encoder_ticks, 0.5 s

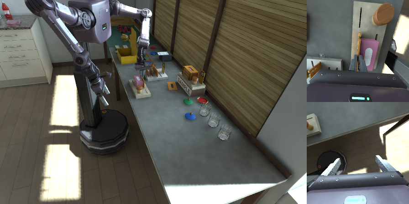R joints 12 121 -67 125 -10 3 -94, 300 -459 1003, 34 11 -93, 31 -95 0, 110. L joints 82 14 -117 94 -61 -11 -71, 402 31 901, 2 0 -100, -86 -50 -2, 5. Torso joints 873. Base. Camera 723 -1300 1691, -12 78 -61, 98 20 6
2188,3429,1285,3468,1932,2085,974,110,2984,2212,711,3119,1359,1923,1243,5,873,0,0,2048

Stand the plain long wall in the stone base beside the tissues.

2188,3429,1285,3468,1931,2085,974,110,2979,2205,709,3107,1359,1925,1240,0,873,0,0,2048
